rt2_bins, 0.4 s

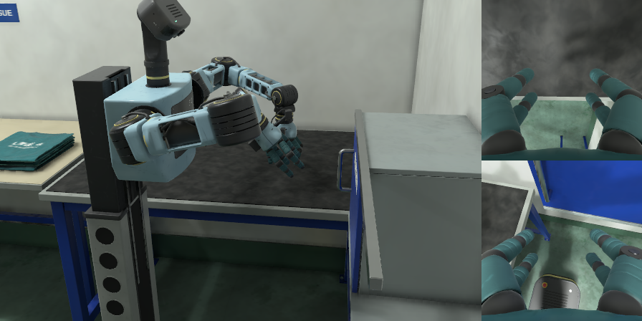R 413 13 1045, 63 14 -77, 21 -98 0, 69, tips 18 -43 131, 19 43 131, -19 42 131, -19 -42 131. L 357 331 926, 0 0 -100, 100 1 0, 69, tips 19 43 131, 19 -43 131, -19 -43 131, -19 43 131. Base. Camera 518 -1242 1562, -18 91 -38, 98 18 -2

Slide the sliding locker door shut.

1 128 128 128 128 128 128 95 128 128 128 128 128 128 128 128 128 128 128 128 128 128 128 128 128 128 96 128 128 128 128 128 128 128 128 128 128 128 128 128 128 128
